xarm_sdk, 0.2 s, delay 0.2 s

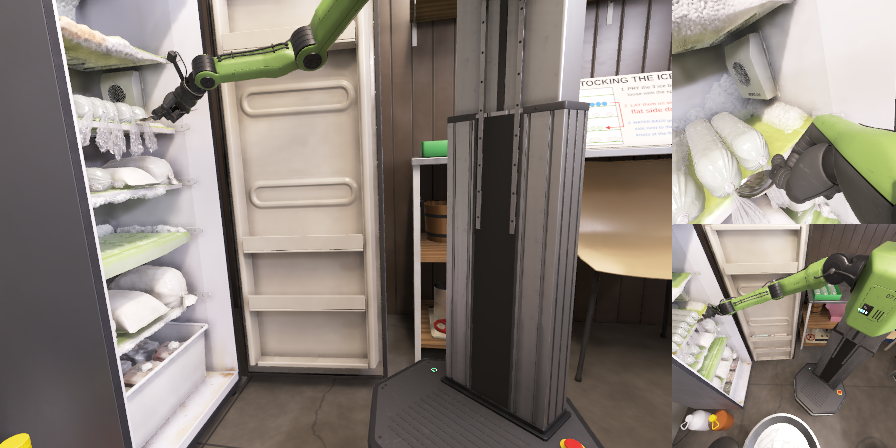R 479 -743 1013, 70 -30 -65, -35 -94 5, 0, tips 33 60 108, 19 43 115, 6 38 74, -10 38 58. Base. Camera 688 438 882, -57 -80 -19, -81 58 -5
arm.set_servo_cartesian([478.6, -743.1, 1012.8, 175.3, -49.6, -16.6])
arm.set_gripper_position(0)
arm.move_thumb(32.9, 59.8, 107.9)
arm.move_index(19.2, 42.9, 114.9)
arm.move_middle(6.0, 38.1, 73.7)
arm.move_ring(-9.9, 37.8, 58.1)
base.move(0.0, 0.0, 0.0)

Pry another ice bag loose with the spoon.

arm.set_servo_cartesian([482.4, -744.6, 1008.9, 176.5, -50.3, -17.1])
arm.move_thumb(24.2, 54.7, 112.3)
arm.move_index(19.2, 41.2, 114.0)
arm.move_middle(6.5, 37.8, 71.5)
